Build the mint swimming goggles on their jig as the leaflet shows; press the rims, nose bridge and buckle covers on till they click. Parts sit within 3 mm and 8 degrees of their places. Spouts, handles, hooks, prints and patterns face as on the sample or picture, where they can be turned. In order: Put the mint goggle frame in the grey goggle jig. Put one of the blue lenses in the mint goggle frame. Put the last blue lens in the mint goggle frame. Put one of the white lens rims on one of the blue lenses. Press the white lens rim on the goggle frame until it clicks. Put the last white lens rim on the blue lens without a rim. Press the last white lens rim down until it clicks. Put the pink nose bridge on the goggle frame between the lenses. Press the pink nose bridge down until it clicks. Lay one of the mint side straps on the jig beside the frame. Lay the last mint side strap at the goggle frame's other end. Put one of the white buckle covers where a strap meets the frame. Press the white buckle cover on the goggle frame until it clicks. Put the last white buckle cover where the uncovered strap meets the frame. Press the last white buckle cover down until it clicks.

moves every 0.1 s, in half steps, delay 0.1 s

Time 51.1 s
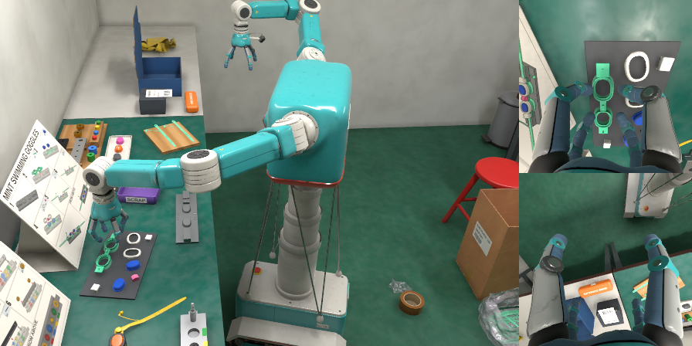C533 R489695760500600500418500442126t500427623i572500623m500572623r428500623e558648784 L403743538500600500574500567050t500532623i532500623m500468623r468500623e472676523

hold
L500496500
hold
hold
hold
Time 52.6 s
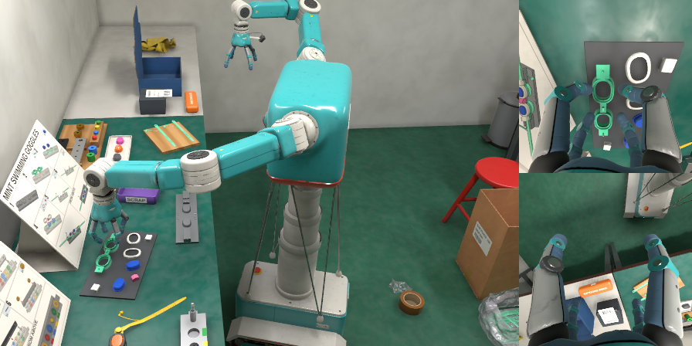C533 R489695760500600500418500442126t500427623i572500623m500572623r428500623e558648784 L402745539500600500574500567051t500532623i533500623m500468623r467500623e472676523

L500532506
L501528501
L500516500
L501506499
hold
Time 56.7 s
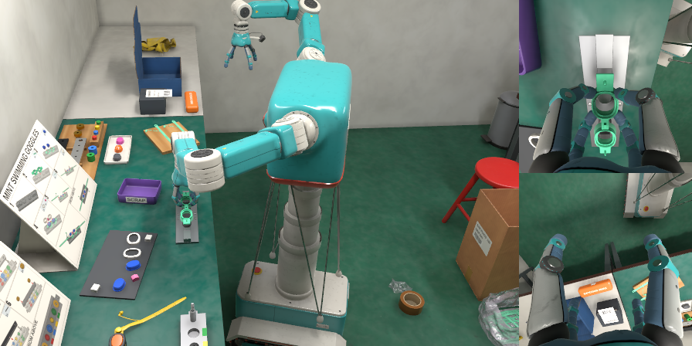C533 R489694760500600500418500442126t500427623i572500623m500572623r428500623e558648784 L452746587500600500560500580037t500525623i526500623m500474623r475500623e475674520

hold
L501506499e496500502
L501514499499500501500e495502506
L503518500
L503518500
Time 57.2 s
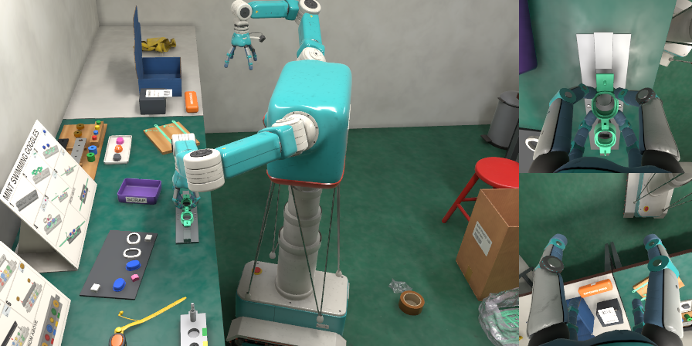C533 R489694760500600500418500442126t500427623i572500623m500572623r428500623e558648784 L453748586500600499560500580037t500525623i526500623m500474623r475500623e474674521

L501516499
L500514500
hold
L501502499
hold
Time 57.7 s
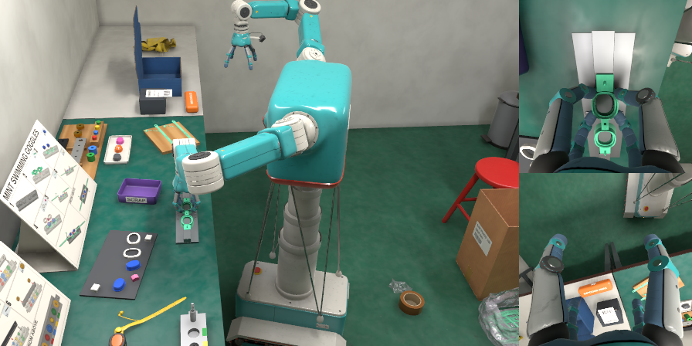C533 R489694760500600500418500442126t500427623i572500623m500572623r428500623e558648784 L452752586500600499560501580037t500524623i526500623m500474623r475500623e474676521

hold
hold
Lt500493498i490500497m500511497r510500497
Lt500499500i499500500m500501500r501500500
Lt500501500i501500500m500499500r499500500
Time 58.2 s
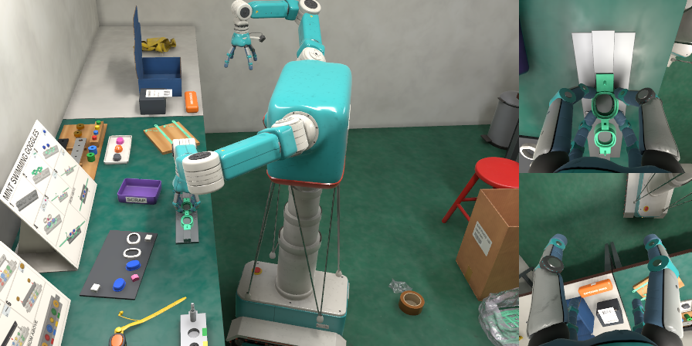C533 R489694760500600500418500442126t500427623i572500623m500572623r428500623e558648784 L452752586500600499561501580038t500525623i526500623m500473623r474500623e474676521

Lt500503500i502500500m500498500r497500500
Lt500504500i503500500m500497500r496500500
Li503500500m500496500
L501498501i503500500
Lt500502500i501500500m500499500
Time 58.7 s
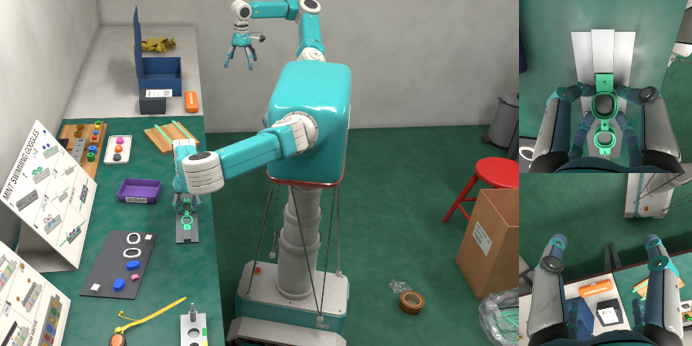C533 R489694760500600500418500442126t500427623i572500623m500572623r428500623e558648784 L453753586500600499560500580047t500529623i530500623m500469623r470500623e474676521

Li501500500r499500500
Lr499500500
L501490499t500501500r499500500
L501478499
L497462492500496500500
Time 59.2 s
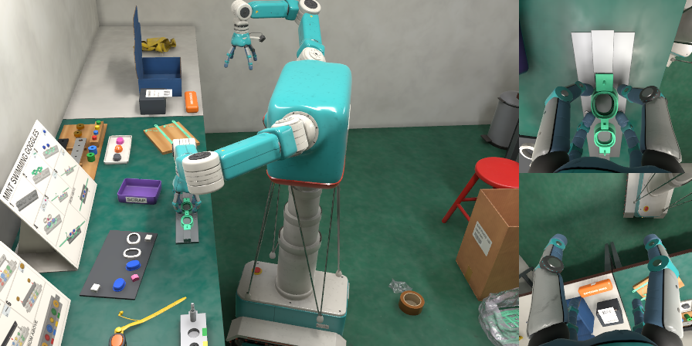C533 R489694760500600500418500442126t500427623i572500623m500572623r428500623e558648784 L453751586500600499560501580049t500531623i531500623m500468623r469500623e474676521

L489446476500486500500
L481450456500470500500
L472472433500452500500
L468492422500442500500
L470500423500436500500
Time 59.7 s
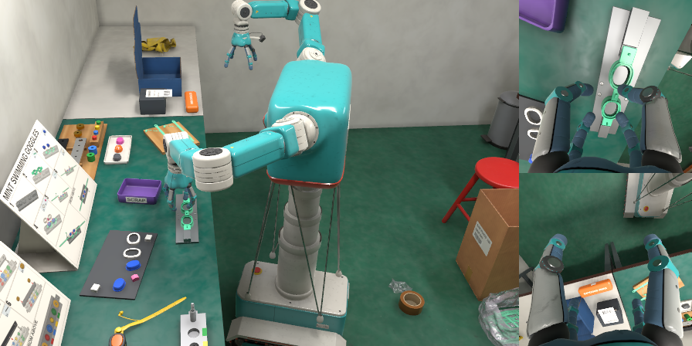C533 R490694760500600500418500442126t500427623i572500623m500572623r428500623e558648784 L448742578500600499542500591049t500532623i531500623m500468623r469500623e480669515

L472498430500436500500
L473498435500438500500
L472498436499438501500
L473498437499436501500e517490491
L473496437499436501500e515490492
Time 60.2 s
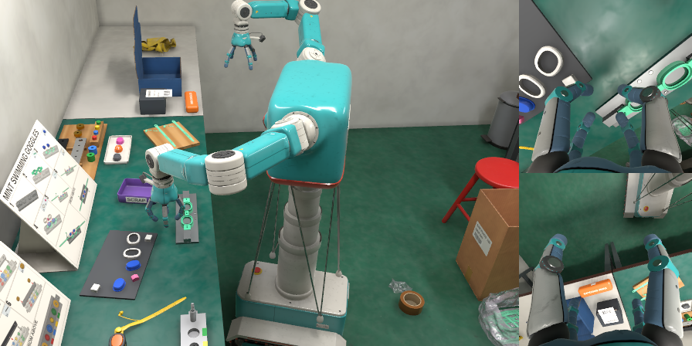C533 R489694760500600500418500442126t500427623i572500623m500572623r428500623e558648784 L440742557501600500479500598049t500532623i531500623m500468623r469500623e489667510

L473498437499436501500e517492491
L475498436501438501500
L473498435501438501500
L472498430499436501500
L469498428497436500500
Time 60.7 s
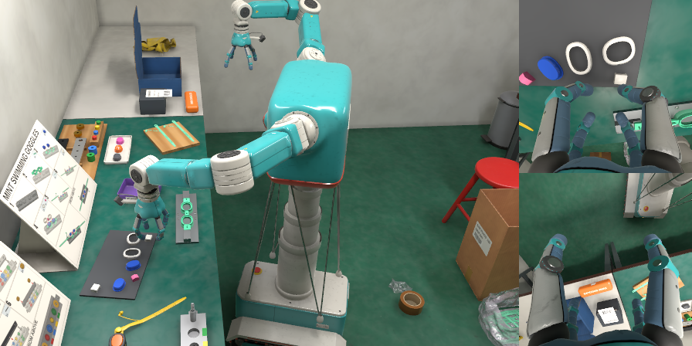C533 R490694760500600500418500442126t500427623i572500623m500572623r428500623e558648784 L432742540500600501428500569049t500532623i531500623m500468623r469500623e493666508

L469500425499440501500
L467506424499446501500
L472512433500462500500
L482518454500482500500
L492516476
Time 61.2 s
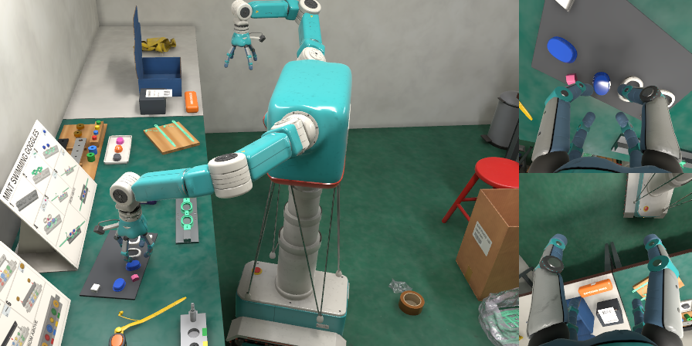C533 R489694760500600500418500442126t500427623i572500623m500572623r428500623e558648784 L423745521500600501404500529049t500532623i531500623m500468623r469500623e491668508

L498506490
hold
hold
hold
hold
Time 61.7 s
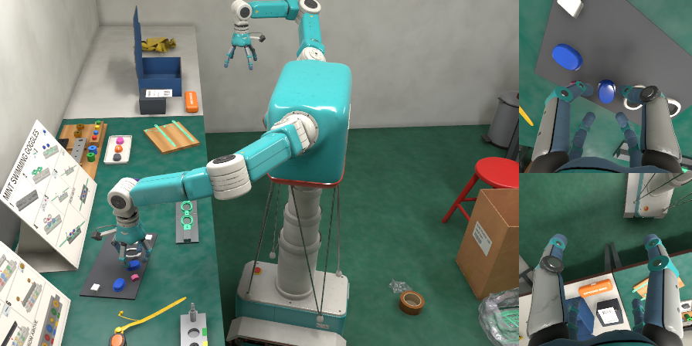C533 R489694760500600500418500442126t500427623i572500623m500572623r428500623e558648784 L423746519500600500404500529049t500532623i531500623m500468623r469500623e491669508

L497506500t500494500i495500500m500506500r505500500
L494516500
L496524499i495500500r505500500
L497526500t500496498i494500498m500506498r506500498
L500518500t500499500i498500500m500501500r501500500
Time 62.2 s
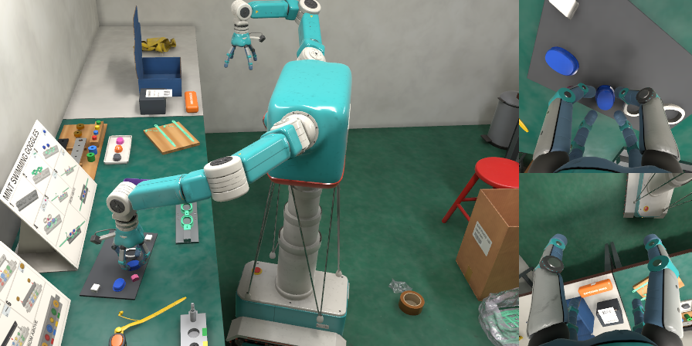C533 R489694760500600500418500442126t500427623i572500623m500572623r428500623e558648784 L422750519500600500404500529038t500526623i527500623m500474623r473500623e489671509

L501510499
Lt500501501i501500501r499500501
Lt500501500
L501496501
hold
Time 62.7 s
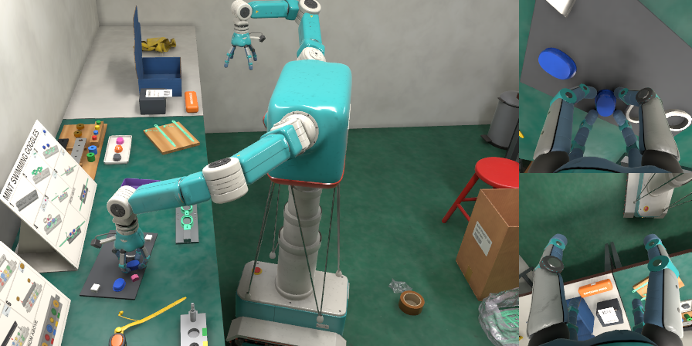C533 R489694760500600500418500442126t500427623i572500623m500572623r428500623e558648784 L421753519500600500404500529037t500525623i526500623m500475623r474500623e488673509

Lt500496500i496500500m500505500r504500500
Lt500495500i495500500r505500500
Lt500495500i495500500m500506500r505500500
Lt500495500i494500500m500506500r505500500
Lt500498499i496500498m500504498r503500498
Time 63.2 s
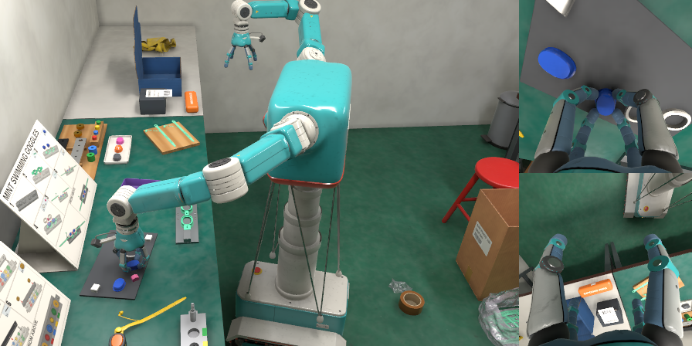C533 R489694760500600500418500442126t500427623i572500623m500572623r428500623e558648784 L422753519500600500404500529030t500522623i522500624m500478624r478500624e488673509

Lt500494497i490500496m500510495r510500496
Lt500489495i484500492m500516492r516500493
Lt500488495i483500492m500517492r517500493
Lt500489495
hold
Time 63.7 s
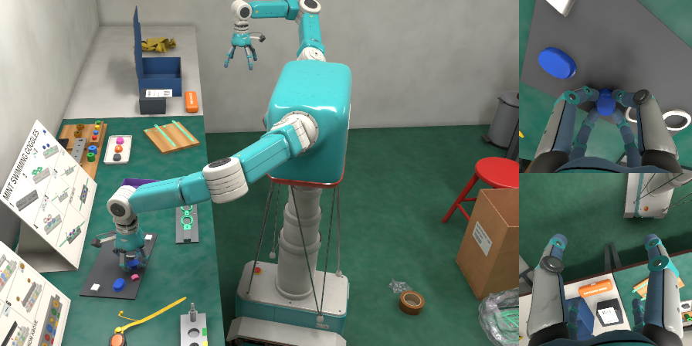C533 R489694760500600500418500442126t500427623i572500623m500572623r428500623e558648784 L422753519500600500404500529027t500521623i521500623m500480623r479500623e488673509

hold
L500484500
L503470503500498500500
L511452515500492500500
L524446533500482500500
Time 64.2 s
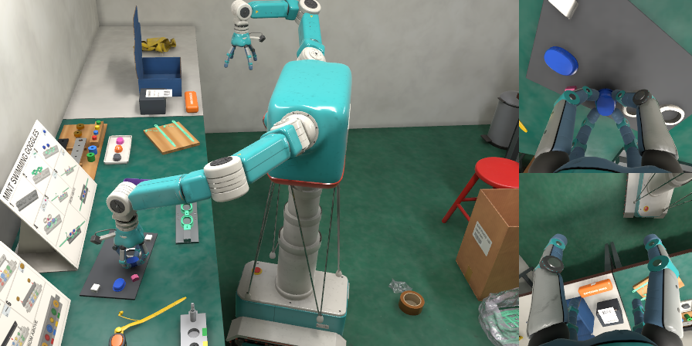C533 R489694760500600500418500442126t500427623i572500623m500572623r428500623e558648784 L422749520500600500404500528027t500520623i521500623m500480623r479500623e489671509

L538462556499462501500
L551488574499444501500
L553502578501436501500e515482495
L551504574501436501500
L550502573500434500500
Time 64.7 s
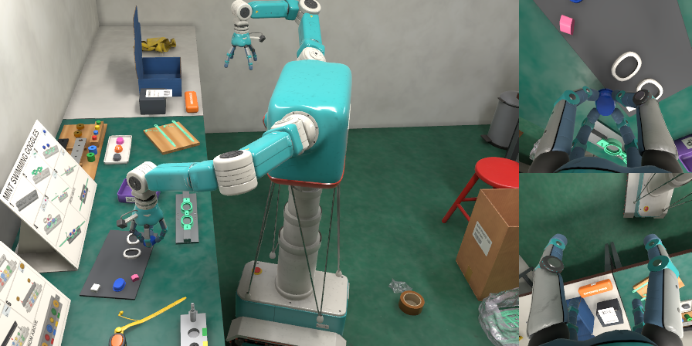C533 R490694760500600500418500442126t500427623i572500623m500572623r428500623e558648784 L433744537499600500401499485027t500520623i521500623m500480623r479500623e494665507

L550502573500434500500
L548502574501434501500
L551504577501434501500
L553504578503440500500
L551502574501450499500
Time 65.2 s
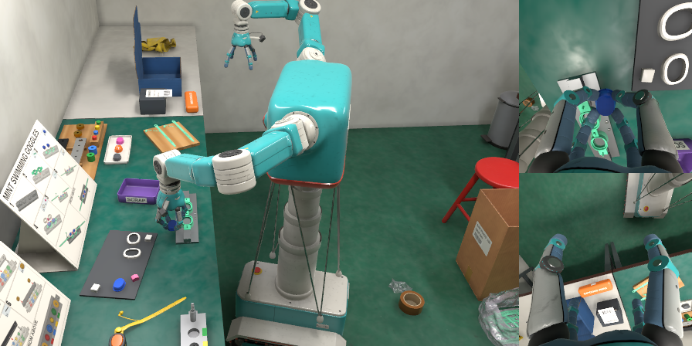C533 R489694760500600500418500442126t500427623i572500623m500572623r428500623e558648784 L447745557499600500426499432027t500520623i521500623m500480623r479500623e494665507

L541502559500470500500
L527500541500488500500
L515500522
hold
hold
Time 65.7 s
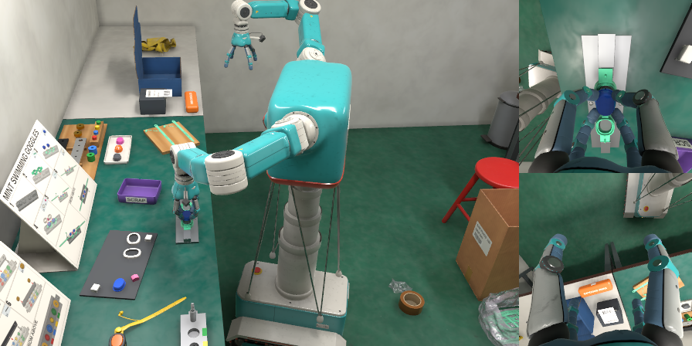C533 R489694760500600500418500442126t500427623i572500623m500572623r428500623e558648784 L455746568500600500440500420027t500520623i521500623m500480623r479500623e489667509

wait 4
L501498499
hold
hold
hold
L500504500500502500500
L500510500501506499500e496498502
L501514499
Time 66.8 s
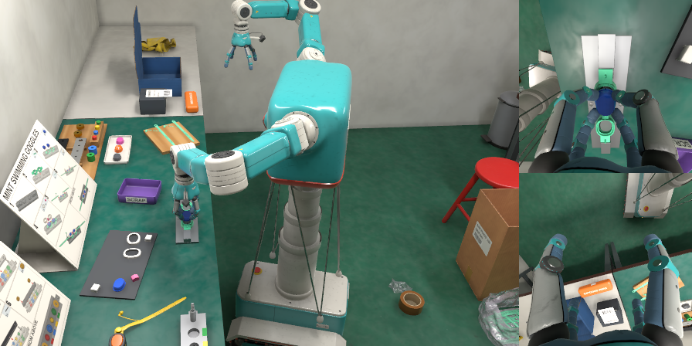C533 R490694760500600500418500442126t500427623i572500623m500572623r428500623e558648784 L455746568500600500440500420027t500520623i521500623m500480623r479500623e489668509

L500512500
L503508500
L503502500
hold
hold
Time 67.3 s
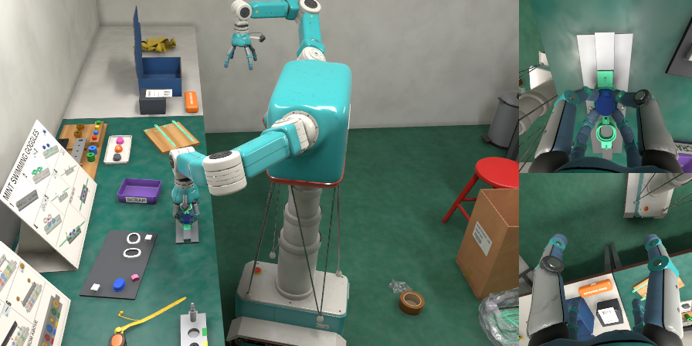C533 R490694760500600500418500442126t500427623i572500623m500572623r428500623e558648784 L455749568501600500438501422027t500520623i521500623m500480623r479500623e488668510

hold
Lt500495498i492500497m500508497r508500497
Lt500499500i499500500m500501500r501500500
Lt500501500i502500500m500498500r499500500
L500500500t500503500i503500500m500497500r497500500
Lt500504500i504500500m500496500r496500500
Lm500496500r496500500
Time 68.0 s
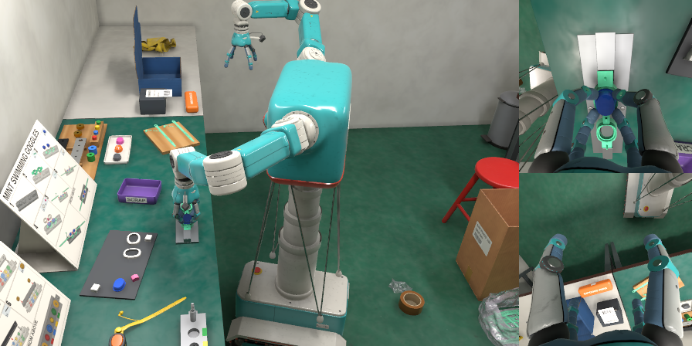C533 R490694760500600500418500442126t500427623i572500623m500572623r428500623e558648784 L455749568501600500438501421031t500523623i523500623m500478623r478500623e488668510

Lt500502500i503500500m500496500r496500500
Lm500496500r496500500
Lm500499500r496500501
hold
L500492500
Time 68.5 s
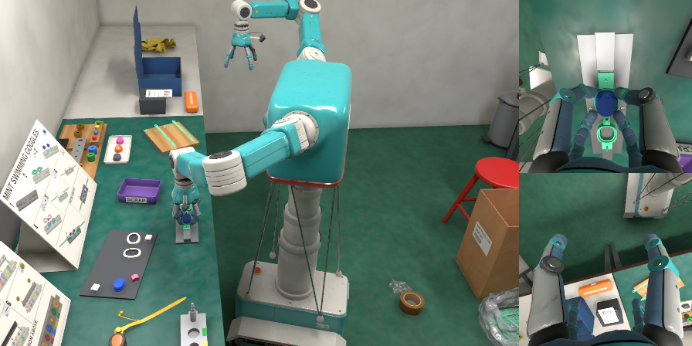C533 R490694760500600500418500442126t500427623i572500623m500572623r428500623e558648784 L455749568501600500438501421039t500526623i526500623m500474623r475500622e488668510

L500480500
L495468487
L483464465500502500500r501500500
L468470440500504500500t500501500m500499500
L457484420500508500500
